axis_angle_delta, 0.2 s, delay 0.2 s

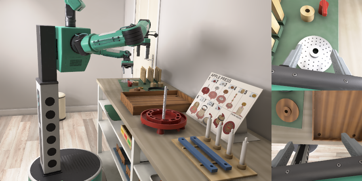R 463 -328 321, 0 0 -100, 0 -100 0, 110. L 645 222 93, -25 -69 -68, -94 34 0, 66. Base. Camera -433 -1819 530, 48 84 -26, 87 -49 5

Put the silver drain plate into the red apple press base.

right position: 0.0 0.0 0.0; rotation: -0.30 -0.95 0.01 0.1
left position: -0.5 -1.4 -2.4; rotation: 0.22 -0.41 -0.89 0.1
